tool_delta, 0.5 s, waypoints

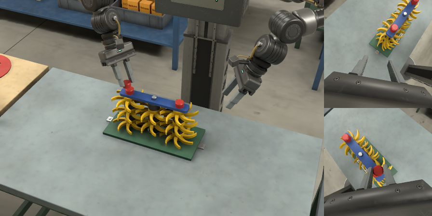R -113 863 1143, 30 87 -39, -79 0 -61, 29. L 217 856 1049, -50 86 -2, -4 0 100, 57. Base. Camera 1932, 1 65 76, 100 -1 0

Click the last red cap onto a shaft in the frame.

R555445550500501499472 L500499501500500500500 B500500500
